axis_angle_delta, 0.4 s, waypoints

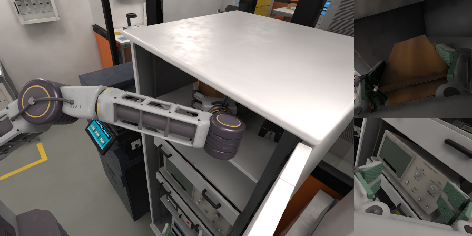R 528 -147 1039, 82 56 -12, 57 -78 24, 112. L 725 -20 1477, 68 71 -20, 72 -69 1, 95. Camera 306 -345 1808, 50 59 -64, 78 -63 3

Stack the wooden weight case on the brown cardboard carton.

right position: 0.0 0.0 0.0; rotation: -0.65 -0.75 -0.16 0.1
left position: -0.1 0.0 -0.1; rotation: 0.50 0.68 0.54 0.1; gripper: 11.2
